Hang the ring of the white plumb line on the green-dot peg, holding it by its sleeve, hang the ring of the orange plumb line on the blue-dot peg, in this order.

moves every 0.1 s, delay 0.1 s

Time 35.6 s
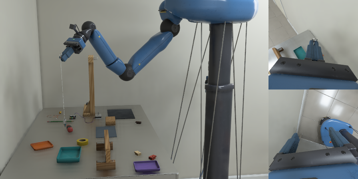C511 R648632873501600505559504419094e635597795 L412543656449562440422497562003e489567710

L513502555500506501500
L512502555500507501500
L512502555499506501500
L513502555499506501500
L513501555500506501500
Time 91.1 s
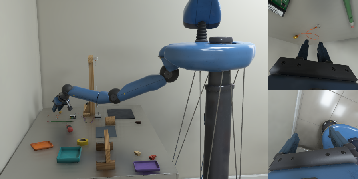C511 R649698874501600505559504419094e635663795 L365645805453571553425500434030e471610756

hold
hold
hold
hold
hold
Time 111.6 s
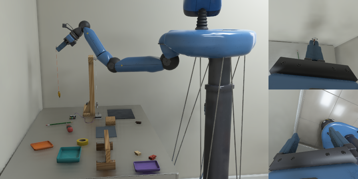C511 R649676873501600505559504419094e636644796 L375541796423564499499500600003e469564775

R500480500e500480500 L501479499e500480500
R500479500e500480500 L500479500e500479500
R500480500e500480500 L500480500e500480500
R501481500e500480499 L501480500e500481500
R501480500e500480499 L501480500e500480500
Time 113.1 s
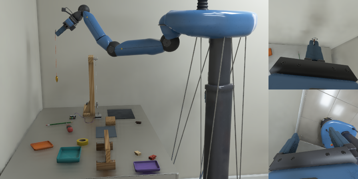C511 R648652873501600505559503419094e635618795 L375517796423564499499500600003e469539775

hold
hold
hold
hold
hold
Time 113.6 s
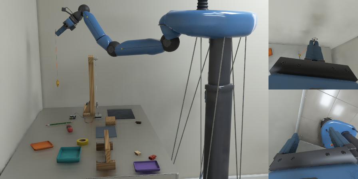C511 R649652873501600505559504419094e635618795 L375517796423564499499500600003e469539775

hold
hold
hold
hold
hold
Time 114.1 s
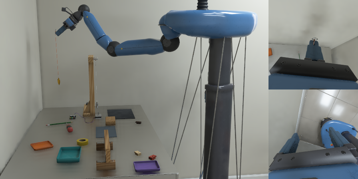C511 R649652873501600505559504419094e635618795 L375517796423564499499500600003e469539775

hold
hold
hold
hold
hold
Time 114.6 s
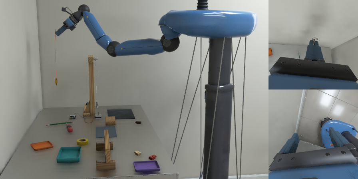C511 R649652873501600505559504419094e635618795 L375517796423564499499500600003e469539775

hold
hold
hold
hold
hold
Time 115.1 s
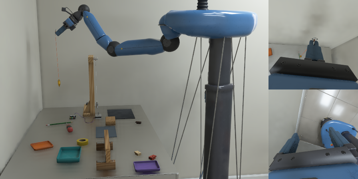C511 R649652873501600505559504419094e635618795 L375517796423564499499500600003e469539775

hold
hold
hold
hold
hold
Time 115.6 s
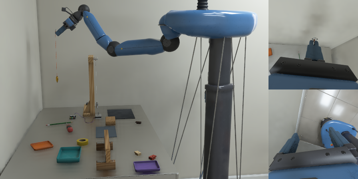C511 R649652873501600505559504419094e635618795 L375517796423564499499500600003e469539775

hold
hold
hold
hold
hold
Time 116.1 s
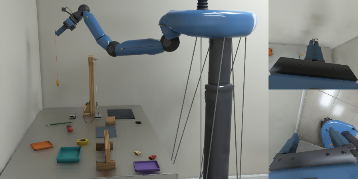C511 R649652873501600505559504419094e635618795 L375517796423564499499500600003e469539775

hold
hold
hold
hold
hold
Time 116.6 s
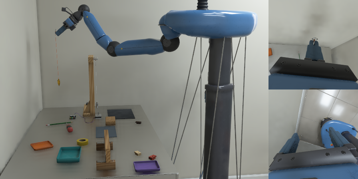C511 R649652873501600505559504419094e635618795 L375517796423564499499500600003e469539775

hold
hold
hold
hold
hold
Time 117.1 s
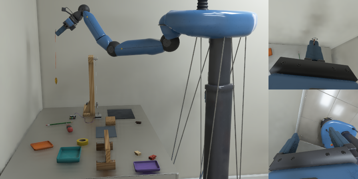C511 R649652873501600505559504419094e635618795 L375517796423564499499500600003e469539775

hold
hold
hold
hold
hold
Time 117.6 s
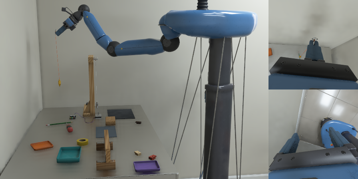C511 R649652873501600505559504419094e635618795 L375517796423564499499500600003e469539775

hold
hold
hold
hold
hold
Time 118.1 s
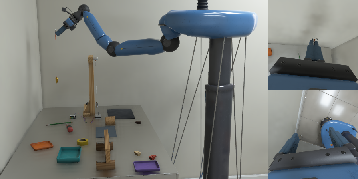C511 R649652873501600505559504419094e635618795 L375517796423564499499500600003e469539775

hold
hold
hold
hold
hold
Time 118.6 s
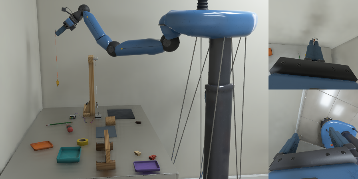C511 R649652873501600505559504419094e635618795 L375517796423564499499500600003e469539775

hold
hold
hold
hold
hold
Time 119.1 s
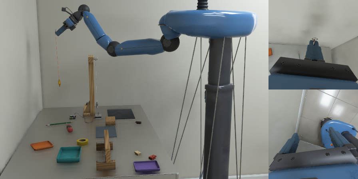C511 R649652873501600505559504419094e635618795 L375517796423564499499500600003e469539775

hold
hold
hold
hold
hold
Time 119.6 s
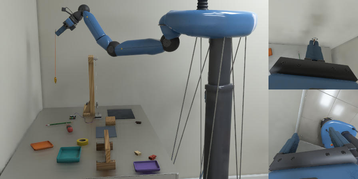C511 R649652873501600505559504419094e635618795 L375517796423564499499500600003e469539775

hold
hold
hold
hold
hold
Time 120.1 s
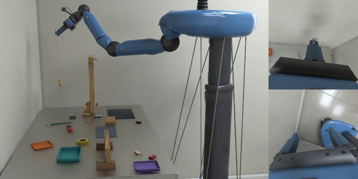C511 R649652873501600505559504419094e635618795 L375517796423564499499500600003e469539775

hold
hold
hold
hold
hold
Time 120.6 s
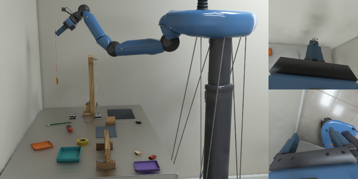C511 R649652873501600505559504419094e635618795 L375517796423564499499500600003e469539775

hold
hold
hold
hold
hold
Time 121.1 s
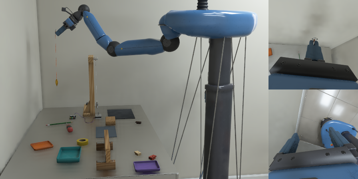C511 R649652873501600505559504419094e635618795 L375517796423564499499500600003e469539775

hold
hold
hold
hold
hold
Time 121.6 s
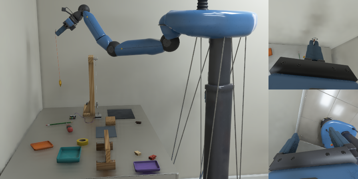C511 R649652873501600505559504419094e635618795 L375517796423564499499500600003e469539775

hold
hold
hold
hold
hold
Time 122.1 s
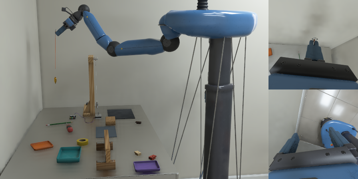C511 R649652873501600505559504419094e635618795 L375517796423564499499500600003e469539775

hold
hold
hold
hold
hold
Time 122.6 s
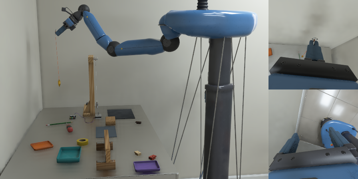C511 R649652873501600505559504419094e635618795 L375517796423564499499500600003e469539775

hold
hold
hold
hold
hold
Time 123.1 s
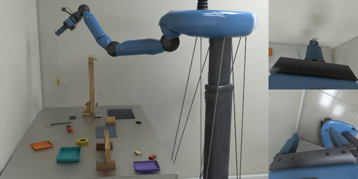C511 R649652873501600505559504419094e635618795 L375517796423564499499500600003e469539775

hold
hold
hold
hold
hold
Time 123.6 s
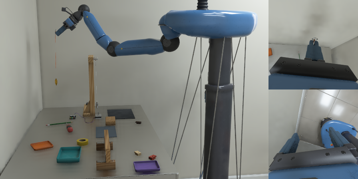C511 R649652873501600505559504419094e635618795 L375517796423564499499500600003e469539775

hold
hold
hold
hold
hold
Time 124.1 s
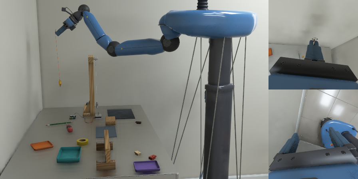C511 R649652873501600505559504419094e635618795 L375517796423564499499500600003e469539775

hold
hold
hold
hold
hold
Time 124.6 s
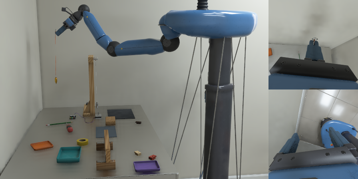C511 R649652873501600505559504419094e635618795 L375517796423564499499500600003e469539775

hold
hold
hold
hold
hold
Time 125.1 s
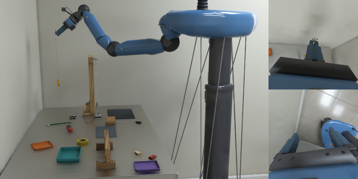C511 R649652873501600505559504419094e635618795 L375517796423564499499500600003e469539775

hold
hold
hold
hold
hold
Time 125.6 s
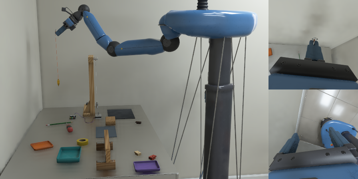C511 R649652873501600505559504419094e635618795 L375517796423564499499500600003e469539775

hold
hold
hold
hold
hold
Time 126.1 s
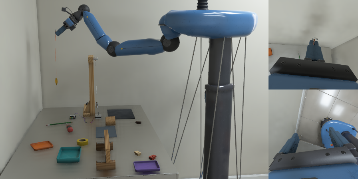C511 R649652873501600505559504419094e635618795 L375517796423564499499500600003e469539775

hold
hold
hold
hold
hold
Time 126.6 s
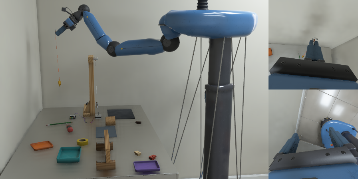C511 R649652873501600505559504419094e635618795 L375517796423564499499500600003e469539775

hold
hold
hold
hold
hold
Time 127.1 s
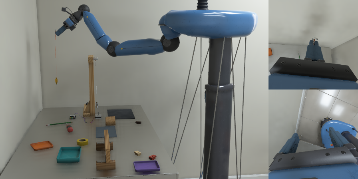C511 R649652873501600505559504419094e635618795 L375517796423564499499500600003e469539775

hold
hold
hold
hold
hold
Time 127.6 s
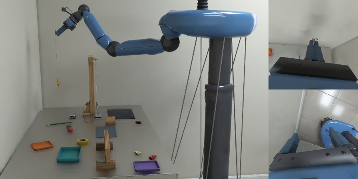C511 R649652873501600505559504419094e635618795 L375517796423564499499500600003e469539775

hold
hold
hold
hold
hold
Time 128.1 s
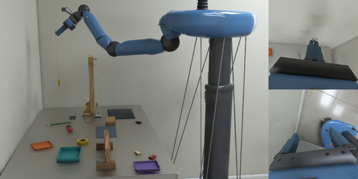C511 R649652873501600505559504419094e635618795 L375517796423564499499500600003e469539775

hold
hold
hold
hold
hold
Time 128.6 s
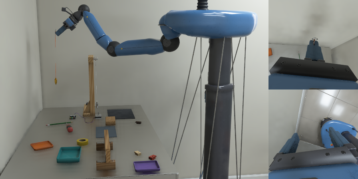C511 R649652873501600505559504419094e635618795 L375517796423564499499500600003e469539775

hold
hold
hold
hold
hold
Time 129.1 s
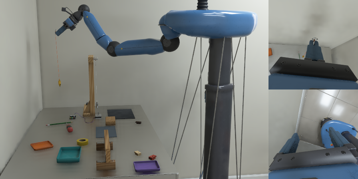C511 R649652873501600505559504419094e635618795 L375517796423564499499500600003e469539775

hold
hold
hold
hold
hold
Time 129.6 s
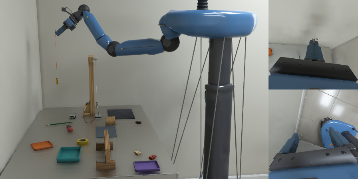C511 R649652873501600505559504419094e635618795 L375517796423564499499500600003e469539775

hold
hold
hold
hold
hold
